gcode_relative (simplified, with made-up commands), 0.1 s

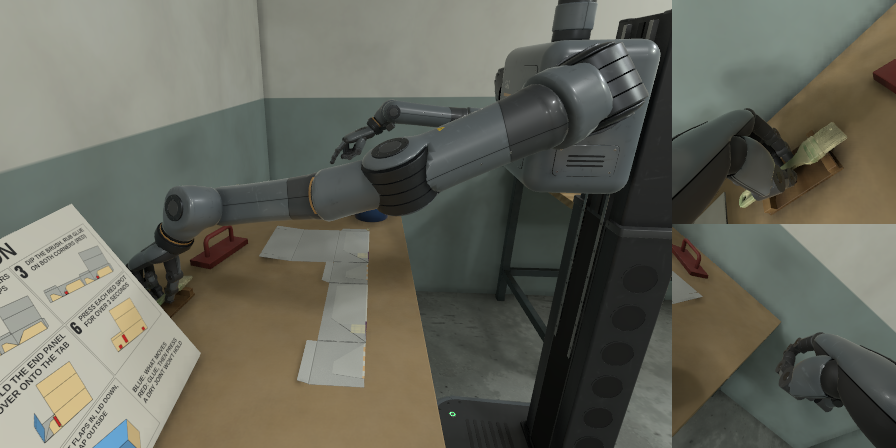R 503 -512 132, 18 2 -98, 97 14 18, 0, tips 35 77 94, 30 110 121, 6 40 65, -13 37 59. L 791 224 31, -1 0 -100, -100 7 0, 7, tips 17 -34 123, 24 -58 125, 6 -58 124, -14 -43 56. Base. Camera 358 841 440, 13 -92 -37, -99 -14 -1

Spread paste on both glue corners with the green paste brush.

T2 G91 G1 X0.0 Y0.0 Z0.0 A-0.2 B0.1 C0.1 S0.0
